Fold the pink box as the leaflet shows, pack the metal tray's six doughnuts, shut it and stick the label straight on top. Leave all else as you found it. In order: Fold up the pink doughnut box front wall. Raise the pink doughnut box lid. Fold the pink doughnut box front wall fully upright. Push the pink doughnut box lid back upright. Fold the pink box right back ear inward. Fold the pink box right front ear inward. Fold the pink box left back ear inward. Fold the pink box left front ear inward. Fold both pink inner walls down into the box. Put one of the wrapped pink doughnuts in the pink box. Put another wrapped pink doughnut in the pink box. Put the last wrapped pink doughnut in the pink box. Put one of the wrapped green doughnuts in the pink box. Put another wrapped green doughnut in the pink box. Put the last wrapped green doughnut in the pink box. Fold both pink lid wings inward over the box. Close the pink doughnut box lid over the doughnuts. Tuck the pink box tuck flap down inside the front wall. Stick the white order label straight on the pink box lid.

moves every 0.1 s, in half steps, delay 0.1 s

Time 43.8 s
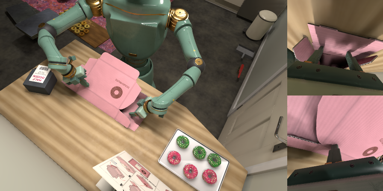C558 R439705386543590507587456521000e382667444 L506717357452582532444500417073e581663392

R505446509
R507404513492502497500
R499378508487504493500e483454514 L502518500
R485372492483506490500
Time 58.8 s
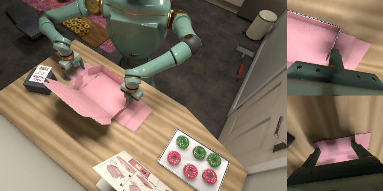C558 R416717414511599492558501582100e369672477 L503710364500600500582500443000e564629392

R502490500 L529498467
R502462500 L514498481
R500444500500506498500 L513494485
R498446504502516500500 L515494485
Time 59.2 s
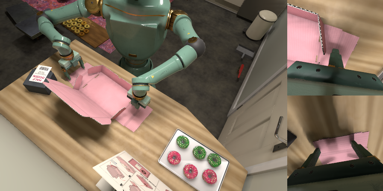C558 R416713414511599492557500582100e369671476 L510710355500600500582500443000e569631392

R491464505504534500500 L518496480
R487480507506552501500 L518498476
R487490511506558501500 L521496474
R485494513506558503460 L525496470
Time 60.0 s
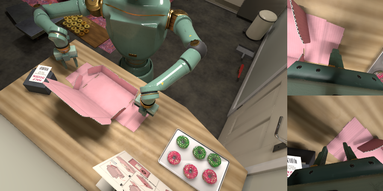C558 R410704417504600493598497518036e367661480 L521709343500600500582500443000e572637391

R481508514508564501478 L514518483
R481512514506566503500 L507524493
R485518515506568503500 L504524498
R487524513506566503500 L502522500
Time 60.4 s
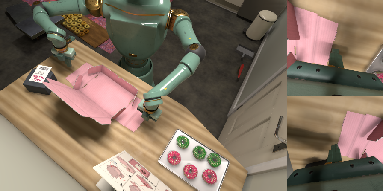C558 R407706420501600497597498474000e366660482 L523712339500600500582500443000e571640391

R491536509506544501500 L500516500
R498544504502518500500 L500514500
R500536502500504500500 L500514502
R500520500 L500514502
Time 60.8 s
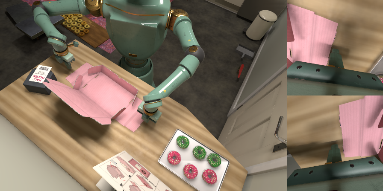C558 R405715422500600500582500443000e366661483 L523717339500600500582500443000e571642390

R500514500 L500512500
R500512502 L500512500
R500508502
hold
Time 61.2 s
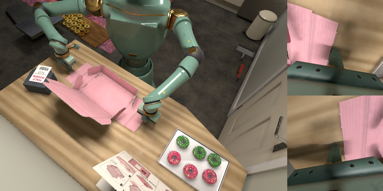C558 R405718422500600500582500443000e366662483 L523719339500600500582500443000e571643390

hold
R510504503502504500500 L496508500
R520502504502506500500 L490506499500504500500
R526502505500504498500 L484506498500506500500
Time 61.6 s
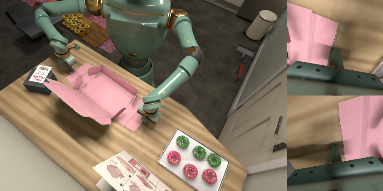C558 R407718422500600500581500441000e367663482 L523719339501600500581499442000e570644390

R524500502500504498500 L482504498500506502500
R524500504500504500500 L484504498500504502500
R522498502500504500500 L484502498500504502500
R512498501 L488502499500504502500
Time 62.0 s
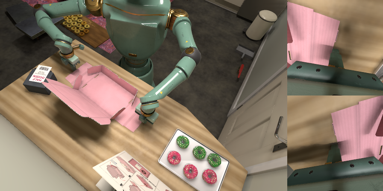C558 R411718423499600500579500439000e367663480 L520719339501600500579499439000e568644390

hold
R506498499500500498500
hold
R504498496
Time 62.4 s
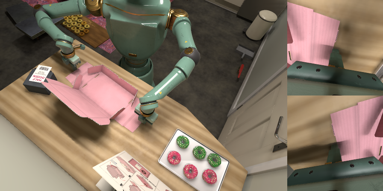C558 R412718424499600500578501438000e367664480 L520719338501600500578499438000e567645390

hold
R504492496 L492496503
R504484496 L492488503
R506478497 L491478505
R509474495 L491474507
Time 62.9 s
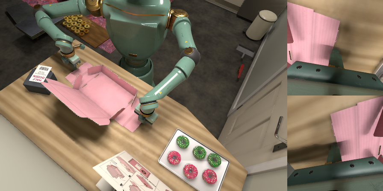C558 R411716423499600501579501438000e367663479 L520718338501600499578499438000e567644390

R511472493 L489472509
R511472491 L487472511
R515470489 L483470514
R519468486 L478470518
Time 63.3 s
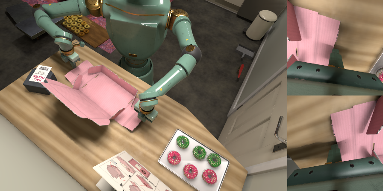C558 R413711422499600501578501438000e367662477 L519712339501600499578499438000e567641390

R526470482 L474470522
R526474480 L472476521
R517486488 L481486514
R509496495
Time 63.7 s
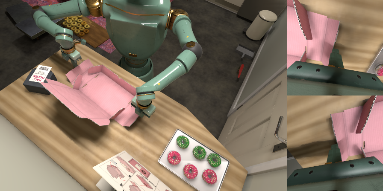C558 R417704419499600501578501438000e369661470 L514705342501600499578499438000e566636391

hold
hold
R485516513 L513516489e502506498
R467532527 L531532475
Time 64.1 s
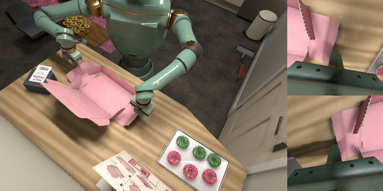C558 R417704419500600500578501438000e369661470 L514705343501600499578499438000e566636391

R465540527 L533540475
R472542521 L528542481
R483542514 L519544488
R495538508 L509540495
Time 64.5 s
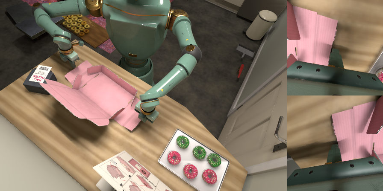C558 R410713424500600500579500438000e366662482 L521715337500600500578500438000e568643390

R504522498 L496522504
R511504493 L489504509
R511492493 L489494511
R509488495 L491488509
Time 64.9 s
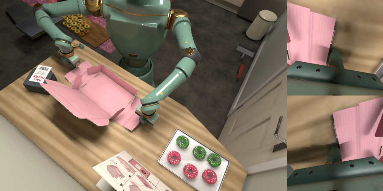C558 R411717424500600500579500438000e367663481 L520719338500600500578500438000e567645390

R506482497 L493480505
R504474496 L496476504
R507470495 L495470506
R509468495 L493468507
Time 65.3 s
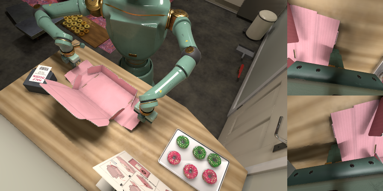C558 R412714423500600500579500438000e367663479 L519715339500600500578500438000e567643390

R513466493 L487466511
R517464488 L483464514
R522464482 L478462518e489468505
R524466482 L476466520e489468507
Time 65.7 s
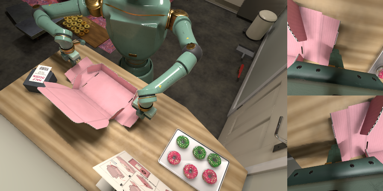C558 R415706421500600500579500438000e368661474 L516707341500600500578500438000e567638390

R517480490 L485478515e492486501
hold
R502498500
hold
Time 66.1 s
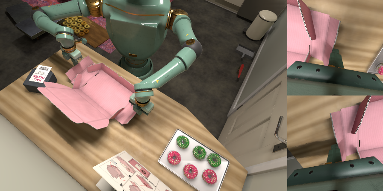C558 R418702418500600500579500438000e369660469 L513703343500600500578500438000e566634391

R502496498 L498496504
R515488489 L485486513
R530478479 L470478523
R539478472 L463478531
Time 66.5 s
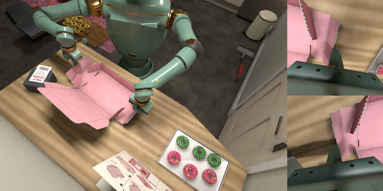C558 R420700417500600500579500438000e369660467 L512702345500600500579500438000e565633391

R541482468e524500444 L461480532
R541484468e525502446 L458484534
R541486470 L458486534
R539488472 L461488530
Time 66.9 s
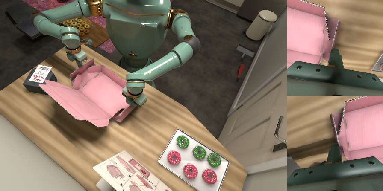C558 R428696410500600500579500438000e374659455 L503697351500600499579500438000e562629392

R537488473 L463488529
R535492475 L465492527
R530496477 L469496525
R530502479 L470502523
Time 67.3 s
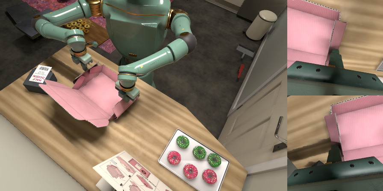C558 R437694403500600500579500438000e381657443 L494695358500600500579500438000e556626393

R528506479 L472506523
R526514480 L476514520
R519520486e520524482 L480520516
R513526491 L487526511
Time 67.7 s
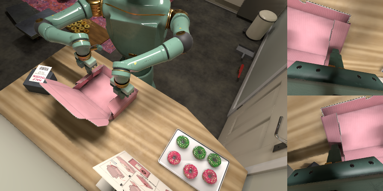C558 R442695399500600500578500438000e385657439 L489696362500600499579500438000e553627394

R506530497500500500500 L493530505
R504530500 L498530502
R502528500 L500528500
R500520502 L502518498
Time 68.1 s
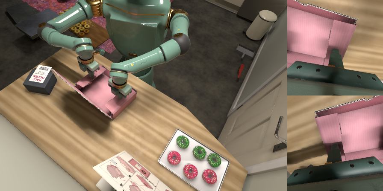C558 R444700398500600500578500438000e387662438 L487701364500600500578500438000e551629393

L504510496
R500504502
hold
L502506498
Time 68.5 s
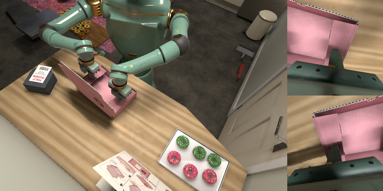C558 R444702397500600500578500438000e387664438 L487703364500600500578500438000e551630393

R502506500 L502510500
R502510500 L500514500
R502514500 L500516500
R502514498 L500516500
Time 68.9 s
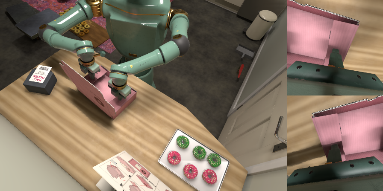C558 R445703397500600500578500438000e387665438 L486704365500600499578500438000e551631393

R502514500 L498518502
R502514500 L498520502e494504499
R500500498500500500500 L500500498500500500500
R498494500 L500492500502500500500
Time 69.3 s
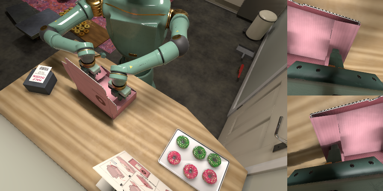C558 R445705397500600500578500438000e388666437 L486706365500600499579499438000e550631393

hold
hold
hold
hold
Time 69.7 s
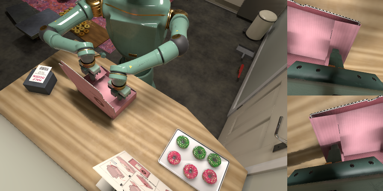C558 R445704397500600500578500438000e388665437 L486704365500600500579500438000e550630393

R502510502500500498500 L502512500
R502520504 L502522500
R500526504502498500500 L504526500
R500530504504498502500 L502528500500500498500
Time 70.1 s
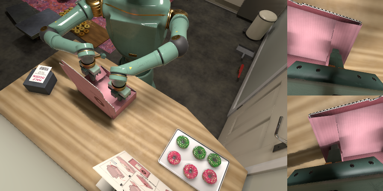C558 R445706397500600500579500438000e388666438 L486707365500600500579500438000e550631393

R500536502505500507500 L502536500497500494500
R498538502509500513500 L502540498491500487500
R489528509514500517500 L511532493486500481500
R481516514516500520500 L519518486484500478500
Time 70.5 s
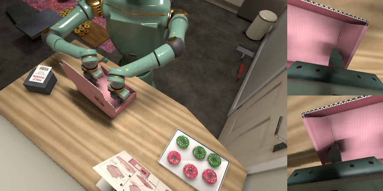C558 R445713397493600506579509439000e390668436 L486713364507600495578491438000e547634393

R478506516512500517500 L522508484488500483500
R480500516507500511500e496474500 L524502482491500489500
R479498514 L528500479
R476498516 L530498477
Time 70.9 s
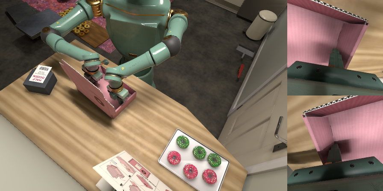C558 R443714400485598513577520440000e392663433 L488715363515598488577481439000e542633394

L528498479
R487502511
hold
R491500505504500504500
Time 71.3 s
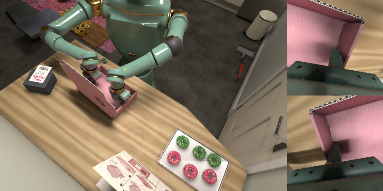C558 R441714401485598513577520440000e390663435 L490714362515598488577481439000e544633394

R491500505
hold
R489502509 L517500486
R487500511 L520498484
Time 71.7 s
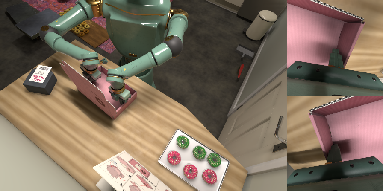C558 R441713401484598513577521440000e390662434 L490714362515598488577481439000e544633394

R487500511
hold
hold
hold
R487502509 L517498486
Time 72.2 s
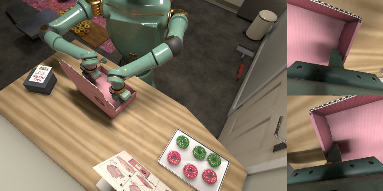C558 R440713401484598513577521440000e389662435 L491714361515598488577481439000e544633393

L520498484
R487502509 L522498482
hold
L520500484495498493500
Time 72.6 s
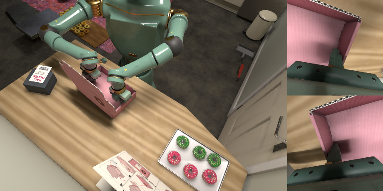C558 R440713401484598513577520440000e389662435 L491714361515598488577481439000e545633393

hold
hold
R487508509 L522504482
R487514509 L522510482
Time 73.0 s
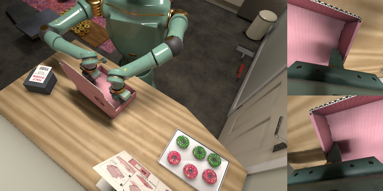C558 R440714402484598513577520440000e389662435 L491714361515598488577480439000e544633393

R487518509 L522516482
R487518509 L522522482
R487520509
hold
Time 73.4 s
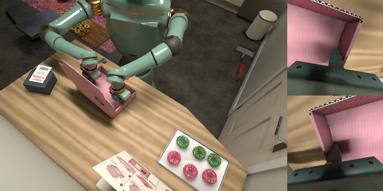C558 R440714402484598512577520440000e389663435 L491715361516598487577480439000e544634394

hold
R489516507 L513514489
R494514503 L504510496
R498512502 L498504502
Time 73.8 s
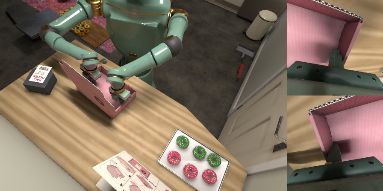C558 R440715401484598513577521440000e390663435 L491715361516598486577479439000e543634394

R500508500 L495492508500500500500
R502502498 L492464517507500509500
R508494497 L496436524514500519500
R511492495 L514408525518500524500
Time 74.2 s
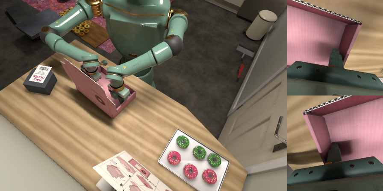C558 R440716401483598514577522440000e390663434 L489710364512599490578484439000e544632394

R509492495 L536394522518502524500
R506492497 L578418508510502519500
R508490499 L617454495503502514500
R512484497496500496500 L636476489499502510500
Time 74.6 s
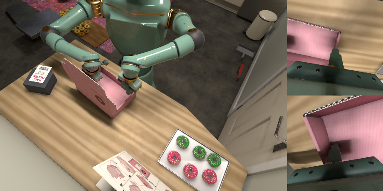C558 R442714400483597514577522440000e392662433 L501692367496600499578503437000e565623394

R512478499493500491500 L642488486499502506500
R510470501491500489500 L642494486498502504500
R512464503489500487500e487496513 L642498486498502504500e614520551
R514458505489500487500e485494513 L642502486498502502500
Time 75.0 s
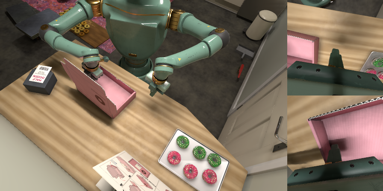C558 R445709399489599508578514439000e391660433 L532690364490599497576506436000e595625401

R511452509491500487500e487484511 L642504488498502502500
R509446511493500489500e485476513 L642506488496500502500
R509446513493500489500e487474511 L642508488496500500500
R510454517493500493500e489476509 L644510490496500500500
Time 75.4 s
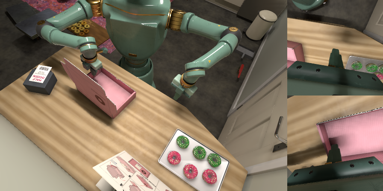C558 R447697401499600501579502439000e387657436 L562691361487599495576506435000e617632415

R508468519496500498500 L644512490494500499500
R503490510 L641512492494500497500
R498512498 L633514495494498495500
R495516487504500500500 L607514496495498493500
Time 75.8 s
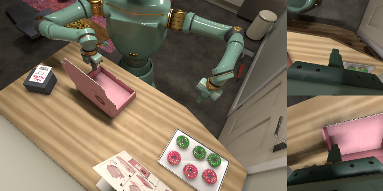C558 R448693404501600498579498439000e386653438 L593693359487599491575504435000e629640428

R493508487 L577510497497498494500
R495502493 L542504500
hold
R500500500
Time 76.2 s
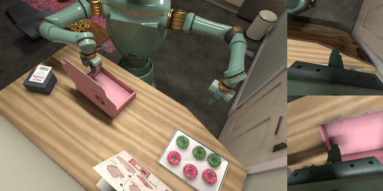C558 R447694402501600500579500439000e386654437 L606695358489599489576501435000e633644434

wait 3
R500498502 L500498502
R502498504 L500498504
hold
hold
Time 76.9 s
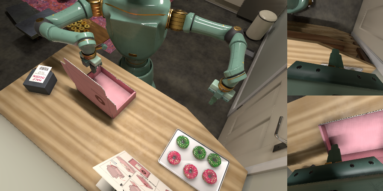C558 R448694402501600500579500439000e386654437 L606695358490599489576501435000e633644434

hold
B500502497
B501506488
B502512476
